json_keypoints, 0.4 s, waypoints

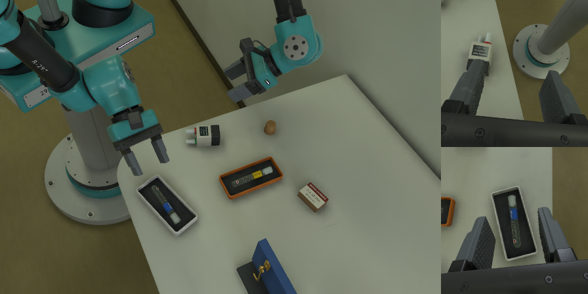R 589 -164 899, 76 -20 -62, -21 -98 7, 51. L 564 129 906, -53 -59 -61, -74 67 0, 64. Camera 966 -420 1599, -35 46 -82, 74 67 6
{"right": {"points": [498.1, -139.4, 973.2, 596.8, -129.1, 896.8, 582.0, -198.8, 901.8]}, "left": {"points": [627.6, 200.1, 978.8, 532.7, 157.6, 905.6, 595.3, 100.9, 906.0]}}

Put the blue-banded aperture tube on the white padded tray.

{"right": {"points": [489.7, -139.0, 986.1, 589.1, -124.7, 909.1, 572.3, -203.0, 914.8]}, "left": {"points": [627.6, 200.1, 978.7, 532.6, 157.5, 905.5, 595.3, 100.9, 905.9]}}
